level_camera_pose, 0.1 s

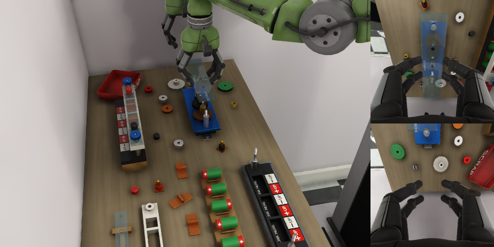R -24 548 1009, 0 100 -1, -98 0 -18, 37, tips 19 -27 147, 18 26 146, -18 26 146, -18 -27 146. L 22 552 815, 0 100 0, -99 0 -17, 38, tips 18 27 146, 18 -27 146, -18 -27 146, -18 28 146. Base. Camera 683, -2 66 75, 100 3 0
R494637502500600499402500482037t500500500i500500500m500500500r500500500 L506638454500600500401500483038t500500500i500500500m500500500r500500500 B500500500

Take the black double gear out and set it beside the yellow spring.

R494637501500600499402500482037m500501500 L506632452501600500401500483024t500485496i500520494m500520494r500479494
